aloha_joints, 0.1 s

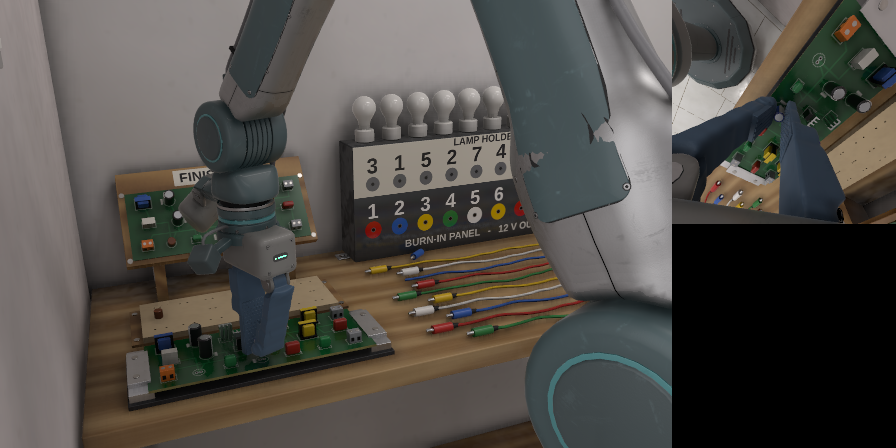R joints -3 20 121 0 39 91, 472 24 38, 0 0 -100, 100 3 0, 11. Torso joints 41. Base. Camera -98 347 398, 75 -58 -32, -62 -78 -3
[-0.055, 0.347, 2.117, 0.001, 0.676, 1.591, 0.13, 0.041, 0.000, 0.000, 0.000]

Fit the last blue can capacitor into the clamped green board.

[-0.053, 0.352, 2.117, 0.001, 0.672, 1.581, 0.07, 0.041, 0.000, 0.000, 0.000]
